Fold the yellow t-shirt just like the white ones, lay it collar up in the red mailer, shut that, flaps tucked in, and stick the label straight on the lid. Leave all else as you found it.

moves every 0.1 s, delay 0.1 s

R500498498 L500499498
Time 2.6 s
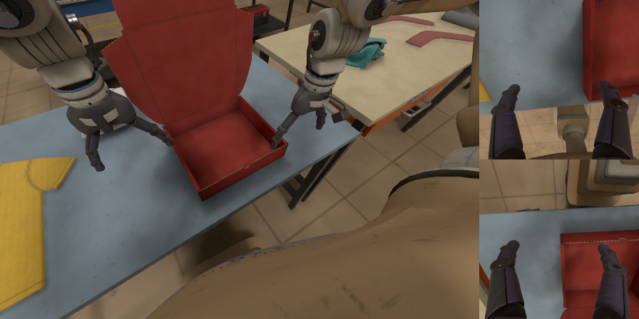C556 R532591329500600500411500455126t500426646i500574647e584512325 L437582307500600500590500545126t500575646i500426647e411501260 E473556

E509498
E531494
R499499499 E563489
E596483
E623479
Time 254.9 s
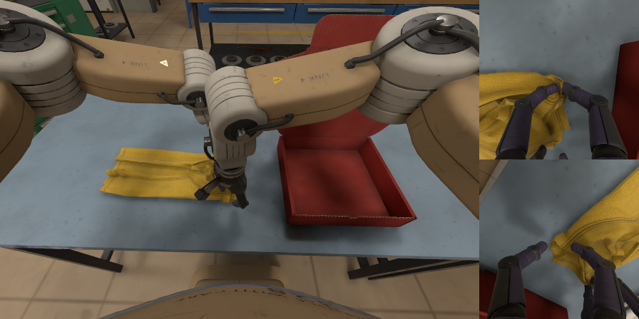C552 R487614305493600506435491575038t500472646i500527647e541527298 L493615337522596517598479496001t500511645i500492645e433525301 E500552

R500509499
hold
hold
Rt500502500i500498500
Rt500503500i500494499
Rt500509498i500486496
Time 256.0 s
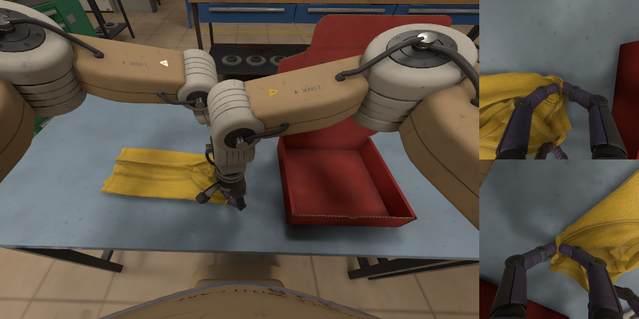C552 R487617305493600507435490575002t500488642i500507641e541529298 L493615337522596517598479496001t500511645i500492645e433525301 E500552

Rt500495503i500507504
Rt500492503i500513505
Rt500492502i500514504
Ri500513503
Ri500511503
Ri500509502
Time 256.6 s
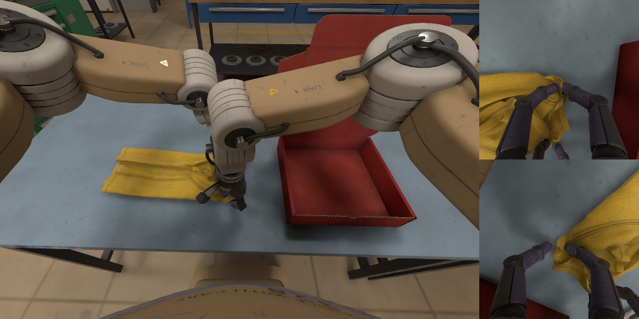C552 R487617305493600507435490575023t500479646i500519645e541529298 L493615337522596517598479496001t500511645i500492645e433525301 E500552

Rt500502500i500503502
Rt500503499i500497499
Rt500501500i500499500
Rt500504499i500494499
Rt500500501i500500501
Rt500503499i500495499
Rt500500501i500500501
Rt500503499i500496499
Rt500500501i500500501
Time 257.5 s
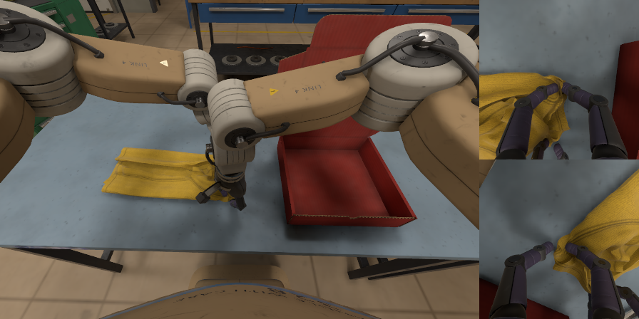C552 R487617305493600507435490575012t500486646i500515646e541529298 L493615337522596517598479496001t500511645i500492645e433525301 E500552

Rt500504499i500495499
Rt500501501i500501502
Rt500503499i500497499
Rt500499501i500501502
Rt500503499i500496499
Rt500501500i500501501
Rt500504500i500497501
Rt500503501
Rt500503501
Rt500504500i500496500
Rt500505500i500496500
Rt500505500i500496500
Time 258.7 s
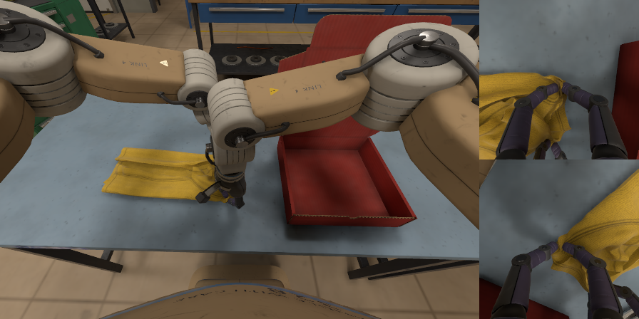C552 R487617305493600507435490575003t500492646i500512646e541529298 L493615337522596517598479496001t500511645i500492645e433525301 E500552

Rt500505500i500496500
Rt500506499i500501500
Rt500504498i500495498
Rt500510495i500485494
Rt500515491i500477489
Rt500517491i500475488
hold
Rt500517491
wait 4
R501499499
R501497500
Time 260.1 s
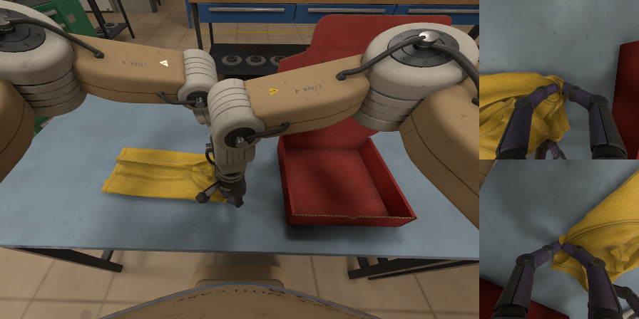C552 R487617305493600507435490575000t500495646i500511646e541529298 L493615337522596517598479496001t500511645i500492645e433525301 E500552

R501495500
R501494500
R501493499
R501493499
R501493499
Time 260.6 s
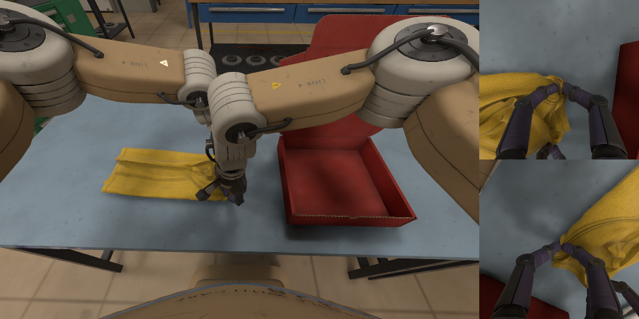C552 R487614305493600507435490575000t500495646i500511646e542527298 L493615337522596517598479496001t500511645i500492645e433525301 E500552

R501494500
R501496500
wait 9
Rt500515492i500478490
Rt500506496i500487495
Rt500494499i500499499
Rt500489500i500505501
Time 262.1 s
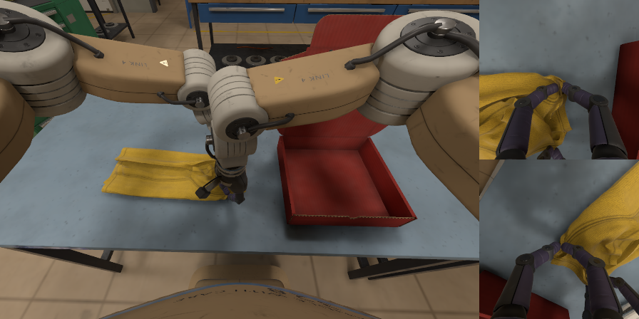C552 R487613305493600507435490575001t500493646i500510646e542526298 L493615337522596517598479496001t500511645i500492645e433525301 E500552

Rt500489500i500507501
hold
Rt500498500i500503500
hold
R501497499t500497500i500504500
R502494498501497501500e504493500
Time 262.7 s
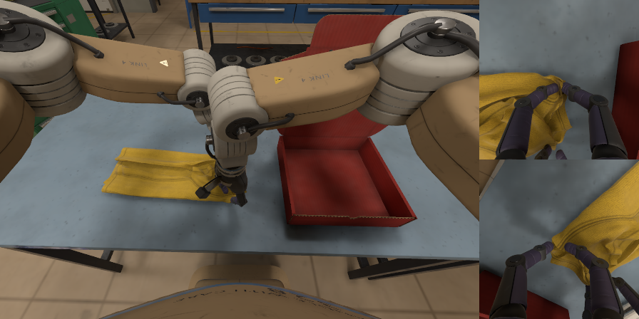C552 R487613305493600507435490575018t500483646i500517646e542526298 L493615337522596517598479496001t500511645i500492645e433525301 E500552

R502491498501495502500t500493500i500507500
R503490498501494503500
R503492498501493503500t500497500i500503500
R504495499502492503500
R504498499503492504500
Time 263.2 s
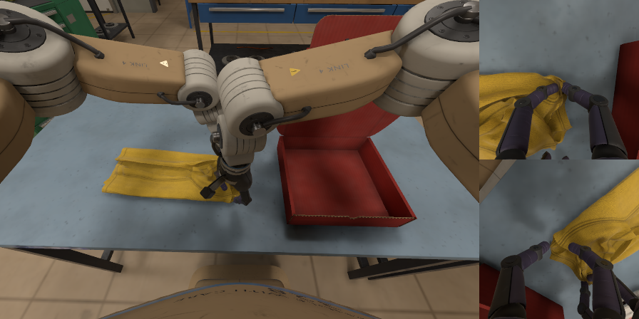C552 R488610305488599508428486568031t500476646i500523646e548523299 L493615337522596517598479496001t500511645i500492645e433525301 E500552

R504499498503492504500
R504498498503492504500
R504498499503491504500
R505499499503491504500
R505499499504490505500
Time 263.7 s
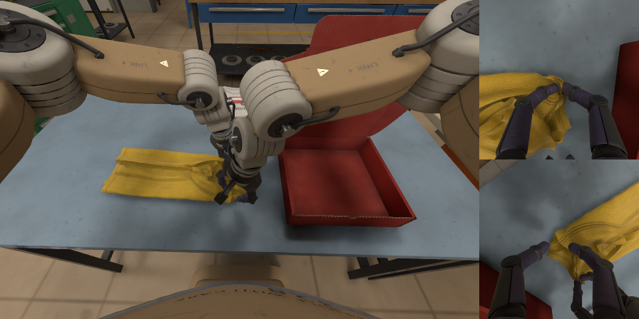C552 R490609305479597511419477554031t500476646i500523646e556524300 L493615337522596517598479496001t500511645i500492645e433525301 E500552

R505499499504490505500
R505499499504490505500
R505499499504490504500
R504498499504490504500
R504498499504490505500
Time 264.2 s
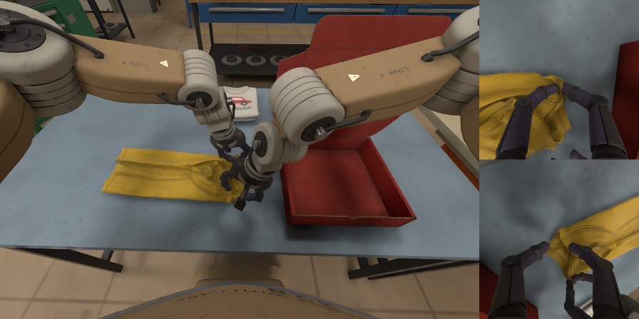C552 R493609305468594514413465534031t500476646i500523646e565526301 L493615337522596517598479496001t500511645i500492645e433525301 E500552

R504499499504490505500
R504500499504490505500
R503500499504491505500
R503500499504492506500
R504501498504493506500
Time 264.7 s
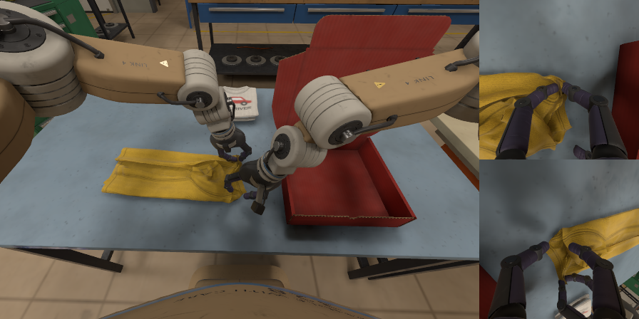C552 R494609305457589514412456517031t500476646i500523646e576530301 L493615337522596517598479496001t500511645i500492645e433525301 E500552

R504502498504494506500
R503503498504494505500e518510498
R502504499504494505500
R501505499504494505500
R501506499503495504500
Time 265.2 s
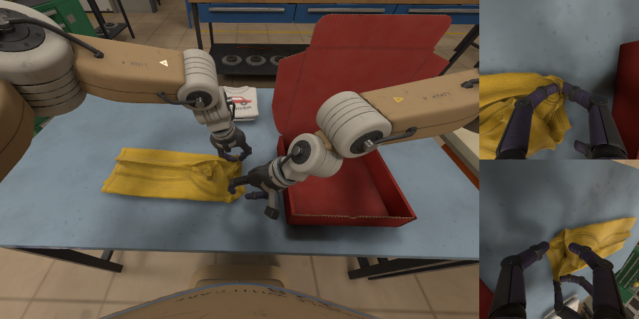C552 R496611305447583515416446503031t500476646i500523646e585536299 L493615337522596517598479496001t500511645i500492645e433525301 E500552

R500507499502497503500
R500506499
R500503499501499501500
hold
R499499499500500500500
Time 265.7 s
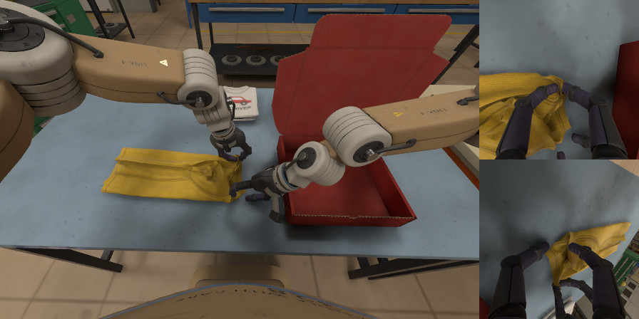C552 R496614305443581515418443497031t500476646i500523646e588540298 L493615337522596517598479496001t500511645i500492645e433525301 E500552

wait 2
R500498499
Rt500498500i500502500
R498499499
R496499499
R495500499
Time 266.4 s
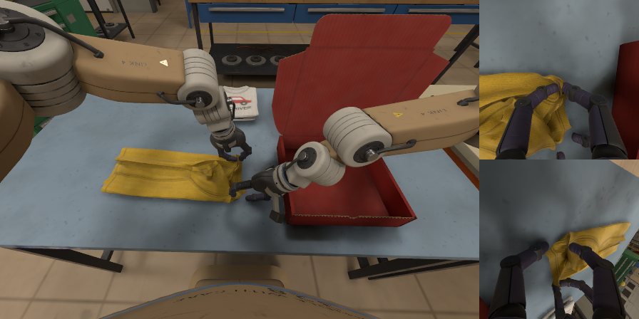C552 R495614305443581515418443497033t500475646i500525647e587540298 L493615337522596517598479496001t500511645i500492645e433525301 E500552

R494500499
R493500499
R493500499
R493499499t500498501
R492499500
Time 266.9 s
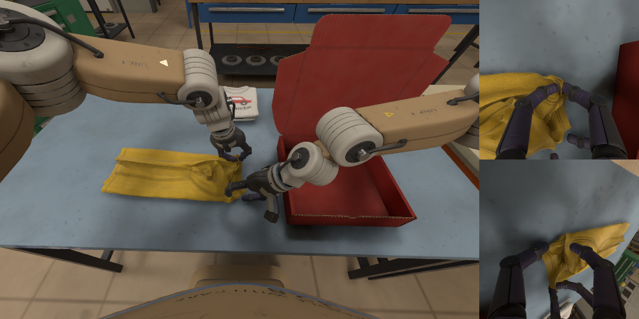C552 R492614305443581514418443498033t500476646i500525647e584540299 L493615337522596517598479496001t500511645i500492645e433525301 E500552

R492500500
R492500500t500498501
R492500500t500497501
R492500500
R493500500e492499501
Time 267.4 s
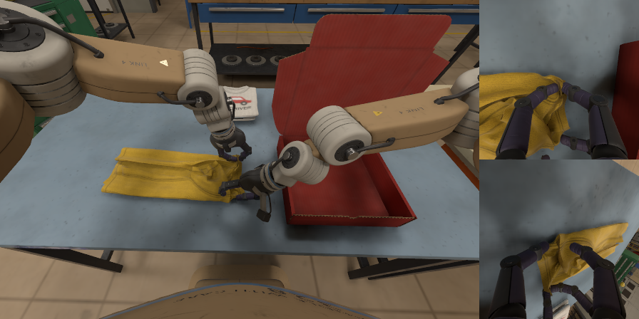C552 R488614306443581515418443497033t500476646i500525647e580540300 L493615337522596517598479496001t500511645i500492645e433525301 E500552

R493500499t500496501e495498502
R494500500
R494500500
R494499500
R495500499t500496501
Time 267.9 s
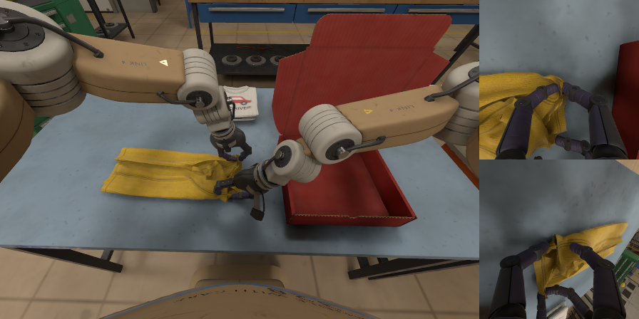C552 R485614306443581515418443497034t500475646i500525647e576539301 L493614337522596517598479496001t500511645i500492645e433525301 E500552

R497500499
hold
R499500499
hold
Rt500499500i500499500
R499501499500501497500
R499501499500501493500
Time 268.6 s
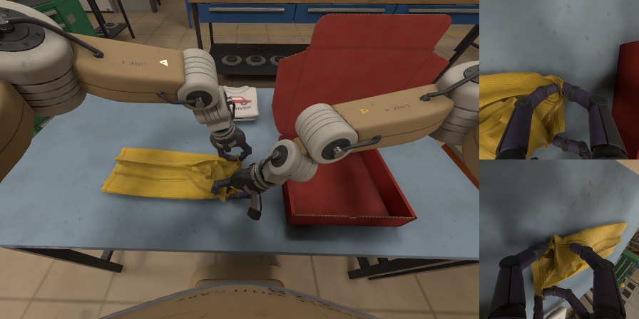C552 R484614306445582515417444498033t500475646i500525647e574538301 L493614337522596517598479496001t500511645i500492645e433525301 E500552

R499501499500500490500t500503500i500495499
R498500499500500490500t500506498i500490497
R498500499500501490500t500509498i500486496
R498500499500501490500t500499501i500502501
R498500499500501490500
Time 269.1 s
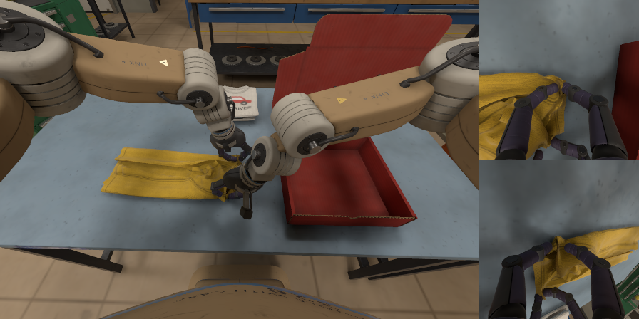C552 R484615306461591515408460499016t500482644i500514644e562532302 L493614337522596517598479496001t500511645i500492645e433525301 E500552

R498500499500501491500t500495502
R498500499500501490500
R498501499500501490500t500499500i500501500
R498501499500501491500
R499501499500500491500
